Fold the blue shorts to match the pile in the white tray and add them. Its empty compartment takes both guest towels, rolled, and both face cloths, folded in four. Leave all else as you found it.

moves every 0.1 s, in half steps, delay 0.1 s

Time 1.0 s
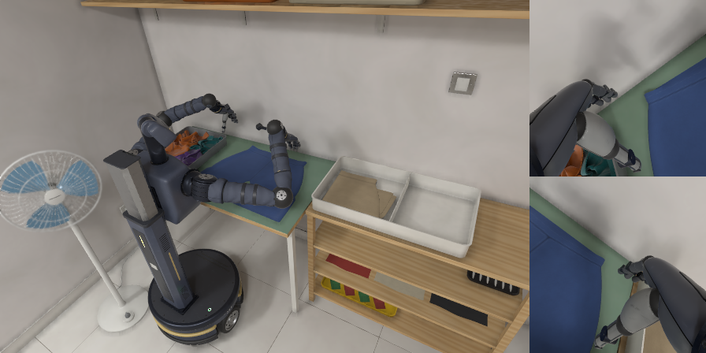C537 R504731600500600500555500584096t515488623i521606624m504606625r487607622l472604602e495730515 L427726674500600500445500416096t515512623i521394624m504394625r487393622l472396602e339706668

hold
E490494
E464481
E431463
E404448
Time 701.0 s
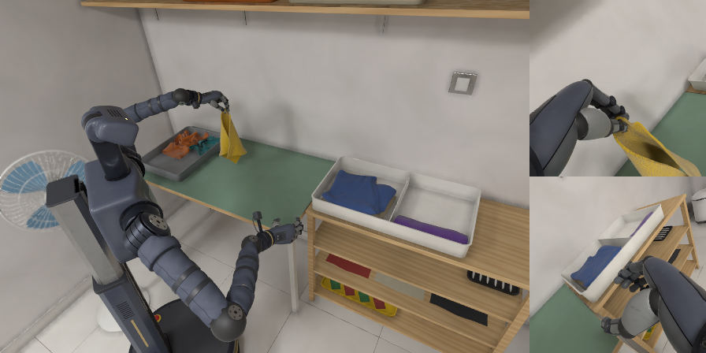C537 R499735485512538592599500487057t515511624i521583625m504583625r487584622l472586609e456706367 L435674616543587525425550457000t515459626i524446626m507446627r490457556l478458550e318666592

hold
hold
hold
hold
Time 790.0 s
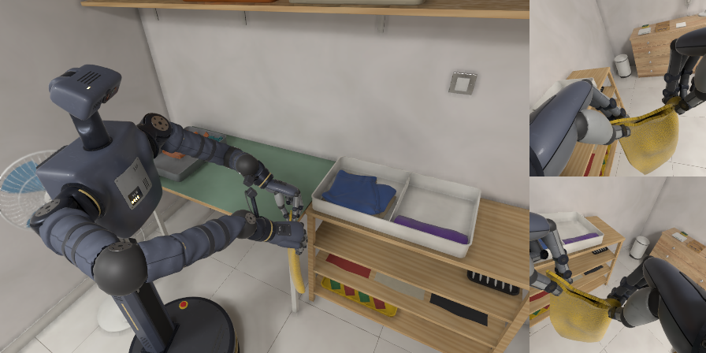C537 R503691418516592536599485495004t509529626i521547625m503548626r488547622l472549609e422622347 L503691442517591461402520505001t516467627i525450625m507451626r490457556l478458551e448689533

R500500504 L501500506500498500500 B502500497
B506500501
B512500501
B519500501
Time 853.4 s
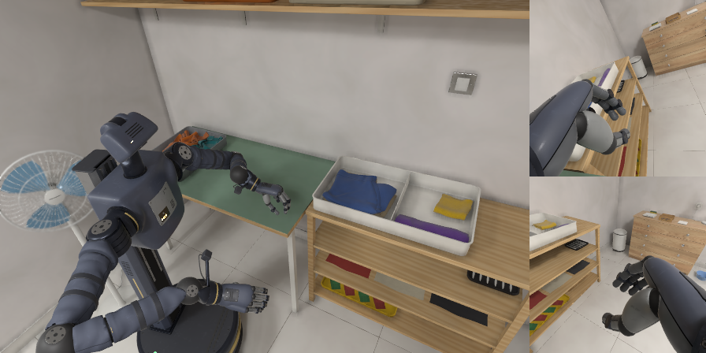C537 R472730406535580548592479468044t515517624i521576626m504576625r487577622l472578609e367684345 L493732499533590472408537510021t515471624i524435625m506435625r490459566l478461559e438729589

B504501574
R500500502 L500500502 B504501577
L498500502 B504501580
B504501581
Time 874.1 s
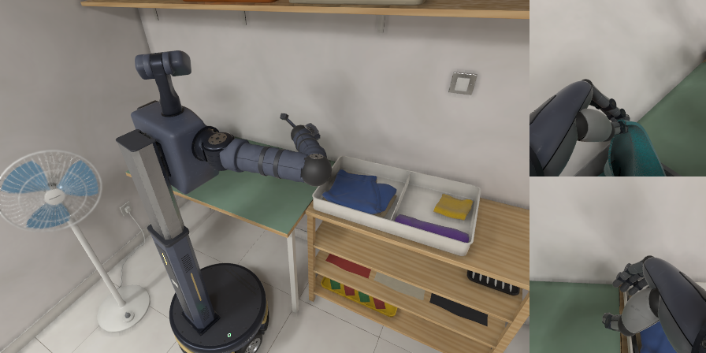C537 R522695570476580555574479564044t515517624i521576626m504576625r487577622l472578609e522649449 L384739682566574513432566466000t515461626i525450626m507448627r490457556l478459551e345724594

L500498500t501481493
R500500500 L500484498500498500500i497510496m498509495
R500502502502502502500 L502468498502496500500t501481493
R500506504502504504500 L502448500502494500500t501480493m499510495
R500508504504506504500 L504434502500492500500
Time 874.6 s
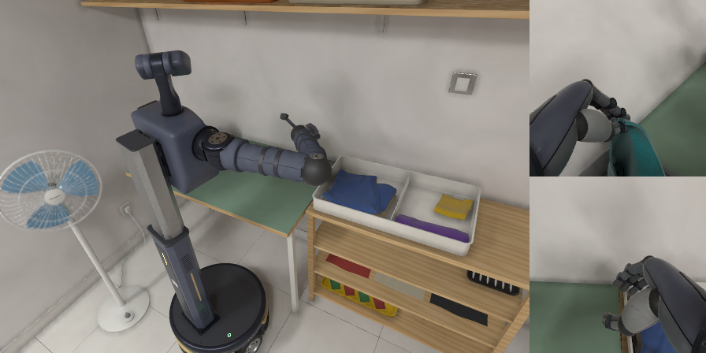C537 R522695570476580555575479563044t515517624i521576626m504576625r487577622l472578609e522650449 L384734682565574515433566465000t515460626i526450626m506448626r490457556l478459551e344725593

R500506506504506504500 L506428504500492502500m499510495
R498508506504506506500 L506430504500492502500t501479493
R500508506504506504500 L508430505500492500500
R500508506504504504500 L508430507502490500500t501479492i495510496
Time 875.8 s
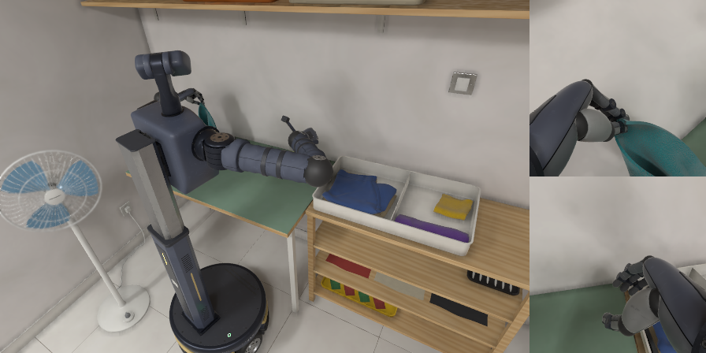C537 R521700575474573564584484552044t515517624i521576626m504576625r487577622l472578609e524654453 L392692686558577528439564453000t515460626i524450626m506448627r490457556l478459551e341719602

R499510508504506504500 L552442500502488502500
R498510506504506506500 L554450498502490504500
R498508506504506506500 L552464496500490504500
R498508506504506506500 L551474494500490502500
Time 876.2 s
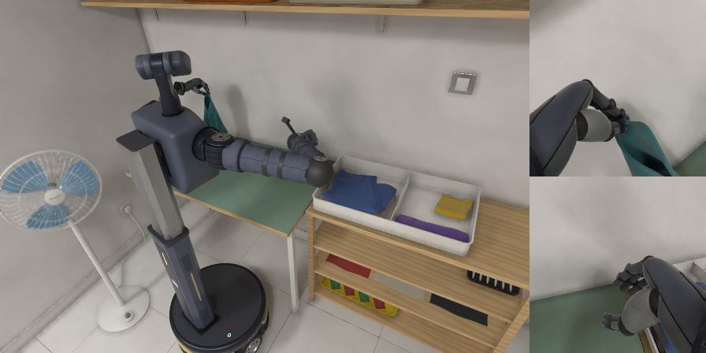C537 R521702577474570567587486548044t515517624i521576626m504576625r487577622l472578609e525656455 L403679687553578534441562449000t515460626i524450626m506448627r490457556l478459551e345716610

R500508506504506504500 L555482490502492502500
R500508506504506504500 L557486488502494504500
R500506506504504504500 L559488486500494504500
R500508504502504504500 L561488484500494504500
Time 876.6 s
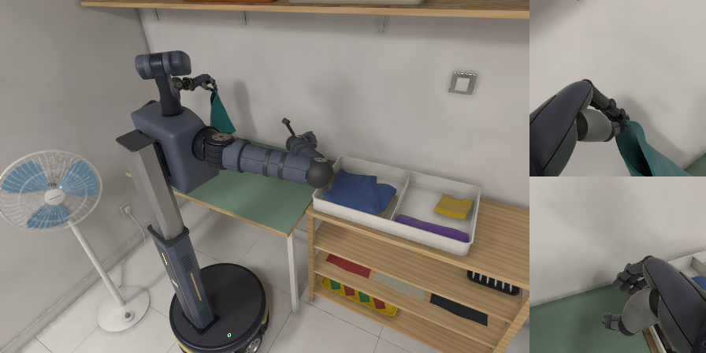C537 R521704578475567570589488544044t515517624i521576626m504576625r487577622l472578609e525658456 L415675685548579537443561445000t515460626i524450626m506448627r490457556l478459551e350714614

R500508504502504504500 L564490480500494504500e545496515
R500506506502506504500 L566492479500494504500e551496514
R500506506504506504500 L570492477500494504500
R498506504504504504500 L572492475502494504500
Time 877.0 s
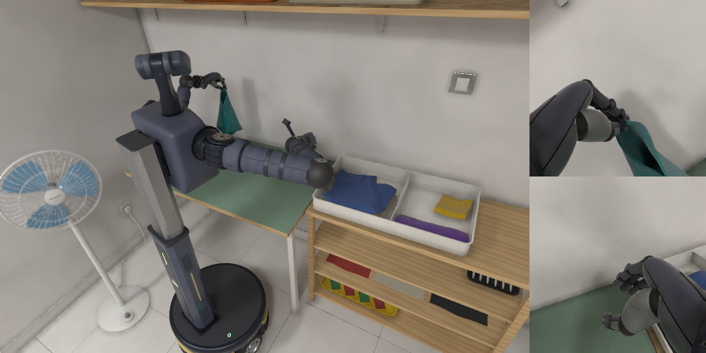C537 R521705579475565572591490540044t515517624i521576626m504576625r487577622l472578609e525660458 L428673681544581539443559442000t515460626i524450626m506448627r490457556l478459551e359713618

R498506504502504504500 L574494471502494504500
R500506504502504504500 L574496469500494504500
R500506502502504502500 L562498474500496504500
R500504502502502502500 L545498481500498502500
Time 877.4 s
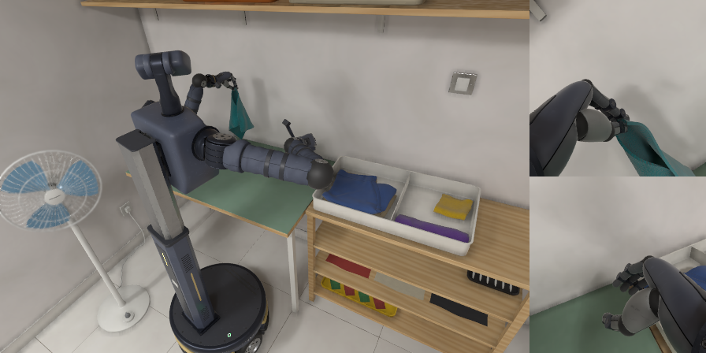C537 R521707580475562574593492537044t515517624i521576626m504576625r487577622l472578609e525662459 L444672675540582541444557440000t515460626i524450626m506448627r490457556l478459551e371712620

L525498488
hold
L500500500500500500500
hold
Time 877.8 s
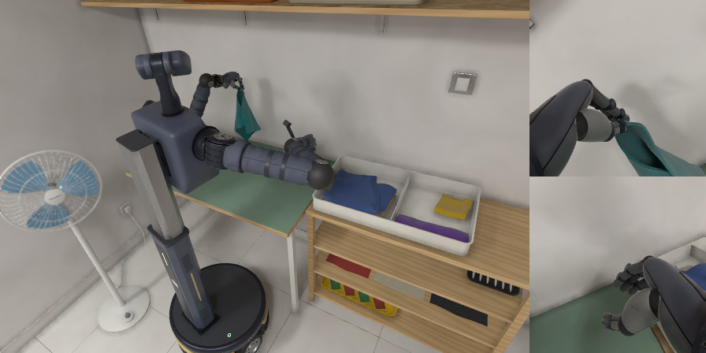C537 R521707581475562575593493536044t515517624i521576626m504576625r487577622l472578609e526662459 L450671672538582542444557439000t515460626i524450626m506448627r490457556l478459551e376711620

hold
hold
hold
hold
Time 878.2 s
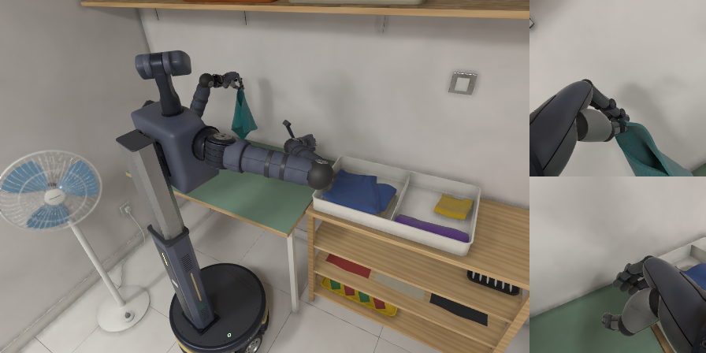C537 R521707581475562575593493536044t515517624i521576626m504576625r487577622l472578609e526662459 L451672672538583542444556439000t515460626i524450626m506448627r490457556l478459551e376711620

L502500496
L513496493
L527492486500504502500e511488513
L542488477500506502500e511480521
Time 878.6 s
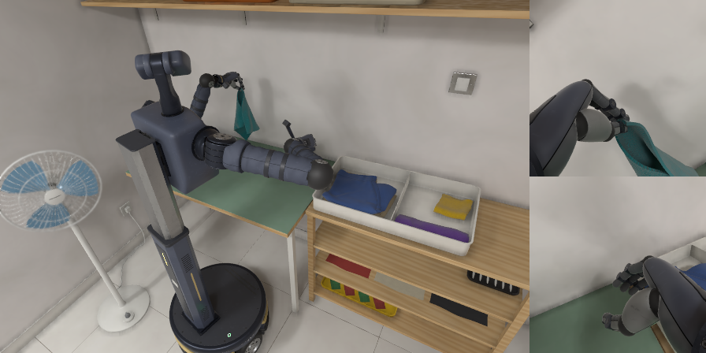C537 R521707581475562575593493536044t515517624i521576626m504576625r487577622l472578609e526662459 L452671671538583541444556439000t515460626i524450626m506448627r490457556l478459551e378710621

L552486470498508500500e514474523
L561482462498508500500e520468525
L569482455500508502500e524462530
L574484449500508502500e526456530
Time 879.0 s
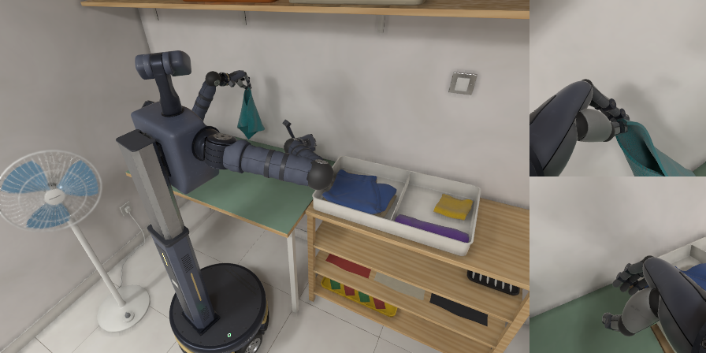C537 R521707581475562575593493536044t515517624i521576626m504576625r487577622l472578609e526662459 L465668664540583539440555442000t515460626i524450626m506448627r490457556l478459551e382703627

L576488445498508500500e526452530
L574492443498508500500e528446530
L568496443498504502500e528442530
L562502448e526438528
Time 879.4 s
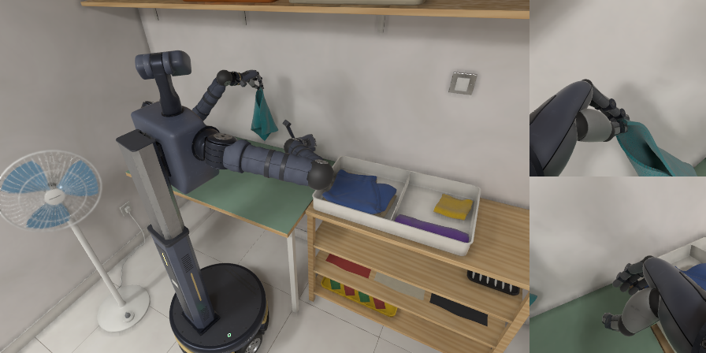C537 R521707581475562575593493536044t515517624i521576626m504576625r487577622l472578609e526662459 L481666652540584536436554445000t515460626i524450626m506449627r490457556l478459551e388692633

L555510456498498502500e522438526
L545516465496494502500e520436523
L536516476496490502500e519436521
L527518490498488502500e513438519
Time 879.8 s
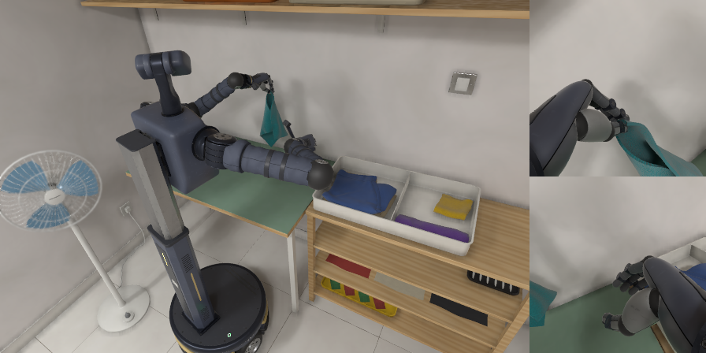C537 R521707581475562575593493536044t515517624i521576626m504576625r487577622l472578609e526662459 L491668643538585536437552442000t515460626i524450626m506449627r490457556l478459551e392681637

L518518499498486500500e509440517
L509518509498486500500e503444514
L505516514498486502500e503450510
L501512516498486502500e501458508
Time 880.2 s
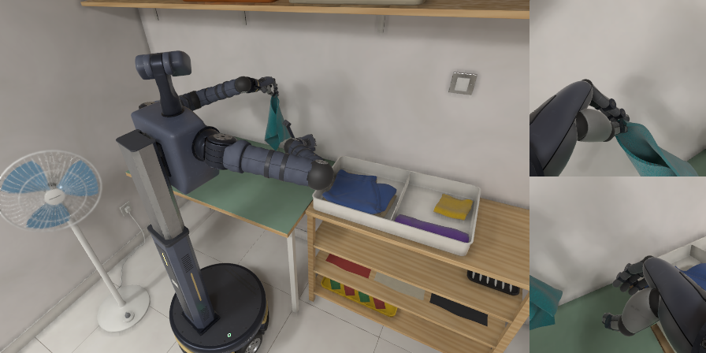C537 R521707581475562575593493536044t515517624i521576626m504576625r487577622l472578609e526662459 L495673644533586539444551435000t515460626i524450626m506448627r490457556l478459551e394666641

L499508516500488502500e502464506
L497504514500492500500e500474504
L497502510500496500500e500484502
L498500504500498500500
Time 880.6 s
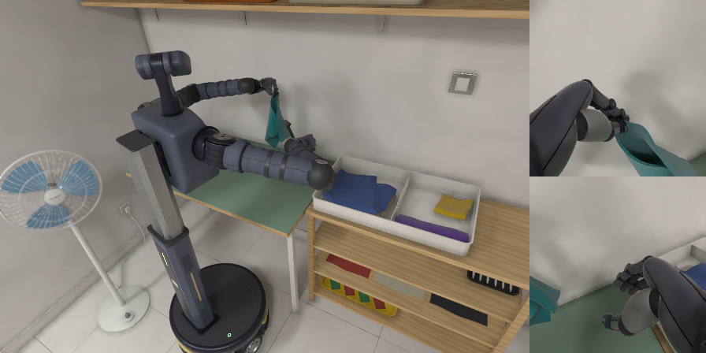C537 R521707581475562575593493536044t515517624i521576626m504576625r487577622l472578609e526662459 L495674647530586540449550431000t515460626i524450626m506448627r490457556l478459551e395661642

hold
hold
hold
hold
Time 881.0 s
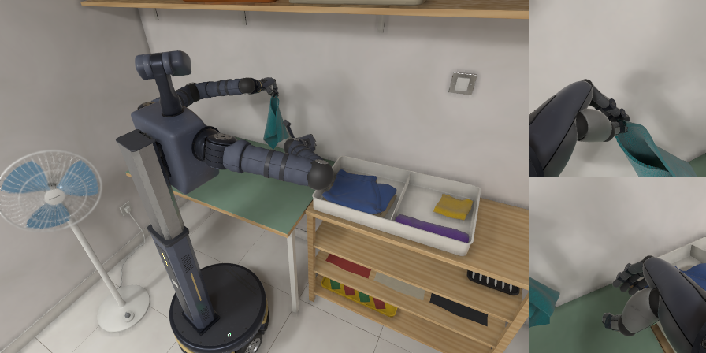C537 R521707581475562575593493536044t515517624i521576626m504576625r487577622l472578609e526662459 L495674647530586541449550430000t515460626i524450626m506448627r490457556l478459551e394660642

L500500500
hold
B500500502
B498500514
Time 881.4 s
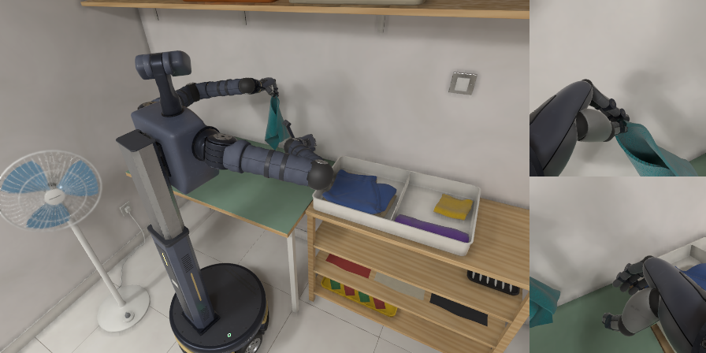C537 R521707581475562575593493536044t515517624i521576626m504576625r487577622l472578609e526662459 L495674647530586541449550430000t515460626i524450626m506448627r490457556l478459551e394660642

B495500532
R496498504 L494498503 B493500548
B492500555
R493498503 B491500554
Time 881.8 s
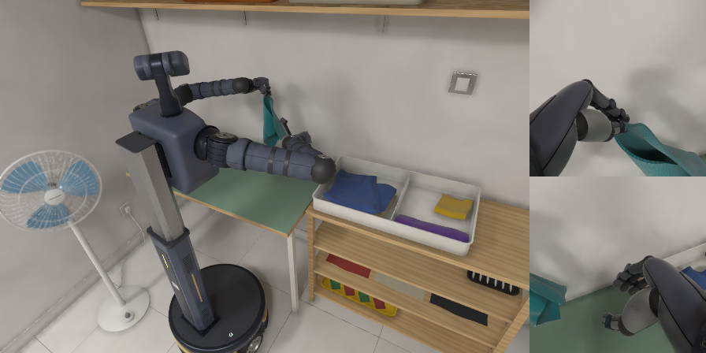C537 R514707590469561572589493544044t515517624i521576626m504576625r487577622l472578609e528662470 L482675654526586543455550426000t515460626i524450626m506448627r490457556l478459551e382660640

B493500546
B496500530
R505500495 B497500513
R507502498 L509502498 B491500502
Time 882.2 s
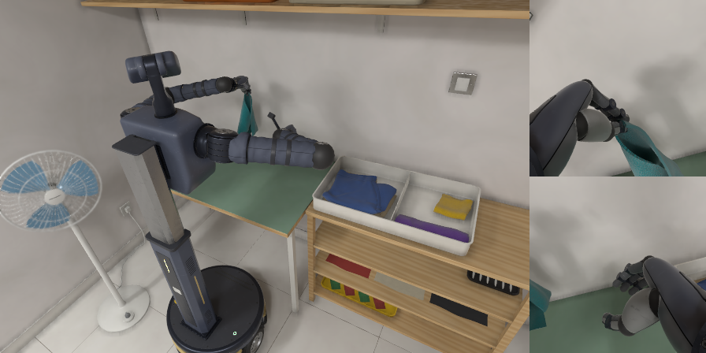C537 R498707604459562567582493556044t515517624i521576626m504576625r487577622l472578609e531662486 L458674662520586546466550420000t515460626i524450626m506449627r490457556l478459551e362660634

L505500497 B480500499
B466500498
B454500496
B445501496
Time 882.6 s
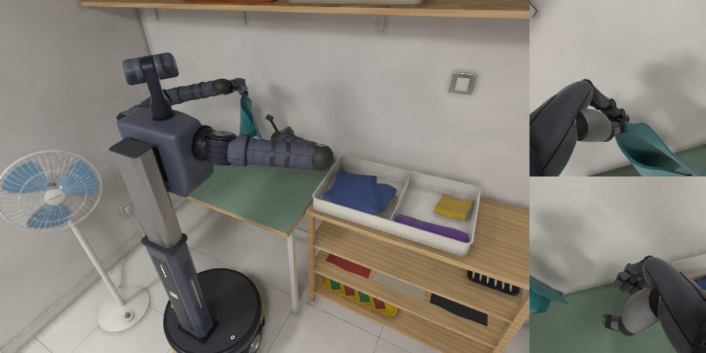C537 R495708598458562567582494557044t515517624i521576626m504576625r487577622l472578609e527662480 L455676657519587546467550420000t515460626i524450626m506448627r490457556l478459551e357660627

B440501497
B438501498
B441501499
R499500502 B446501500
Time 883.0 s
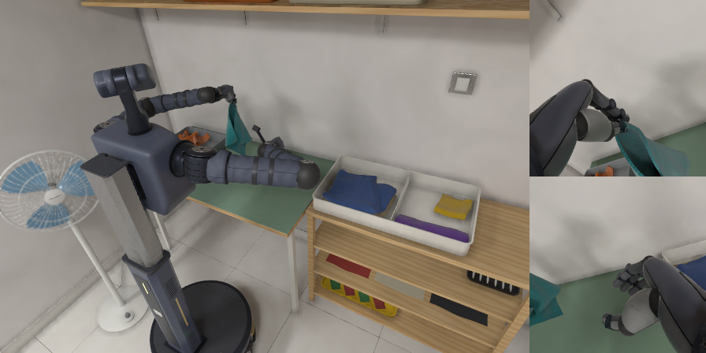C537 R481707575459562567582493557044t515517624i521576626m504576625r487577622l472578609e514662458 L441674633519586547467550420000t515460626i524450626m506449627r490457556l478459551e345660606

B455501501
B467501501
B481501501
R506506508 B493501500
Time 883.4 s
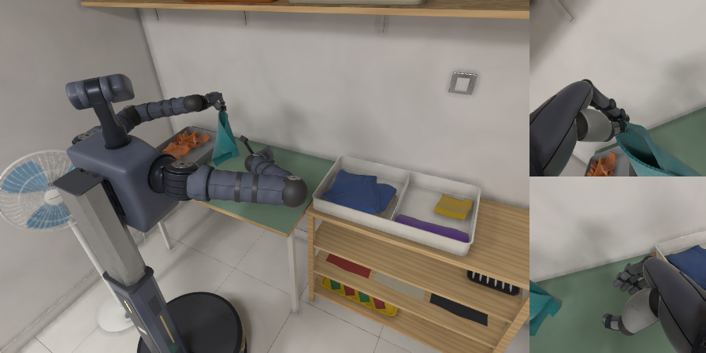C537 R471706557459561568582493556044t515517624i521576626m504576625r487577622l472578609e504662441 L431674616520586547466551421000t515460626i524450626m506449627r490457556l478459551e335660589

B498501492
B498501478
L501498496 B496501462
R501496490 L501494488500500500500 B494501450
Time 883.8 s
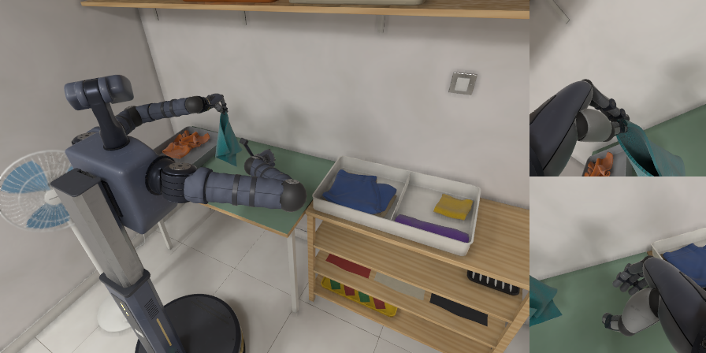C537 R473707554461562568584493554044t515517624i521576626m504576625r487577622l472578609e502663434 L435675614521587545464550421000t515460626i524450626m506449627r490457556l478459551e337660588

R502498490502502500500 B492501440
B491501433
R500500500 L502502502 B491501428
L500500502 B491501427
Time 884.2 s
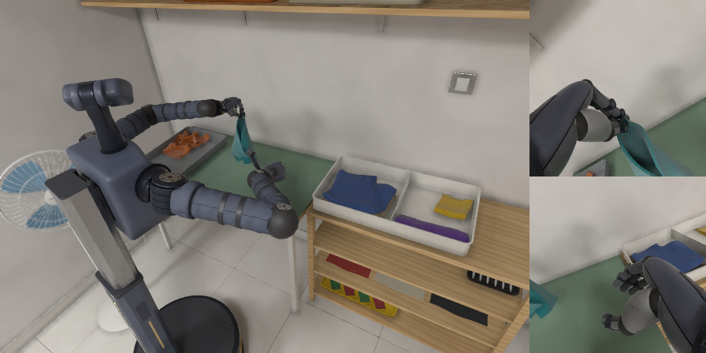C537 R486707529474561575592493538044t515517624i521576626m504576625r487577622l472578609e493663408 L459674595529587541451550429000t515460626i524450626m506449626r490457556l478459551e358660588

B491501428
B491501432
B492501438
B493501448
